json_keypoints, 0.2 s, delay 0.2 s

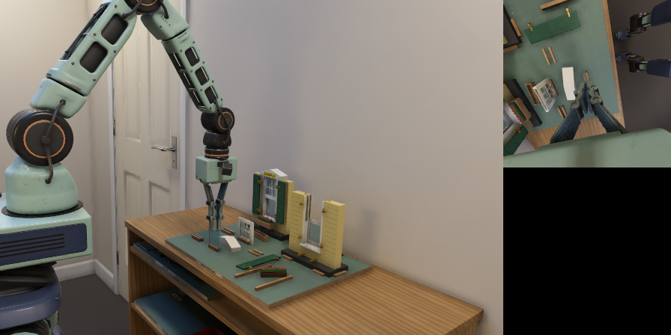R 450 40 85, 0 1 -100, -100 -8 0, 0. Base. Camera -89 -935 451, 55 82 -18, 83 -55 3
{"arm": {"points": [450.4, 39.4, 205.0, 460.0, 41.2, 84.9, 439.8, 39.5, 85.0]}, "base": [0.0, 0.0, 0.000]}

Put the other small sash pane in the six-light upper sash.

{"arm": {"points": [488.9, 40.1, 264.1, 498.7, 41.8, 144.1, 478.7, 40.1, 144.1]}, "base": [-0.2, -0.1, 0.000]}
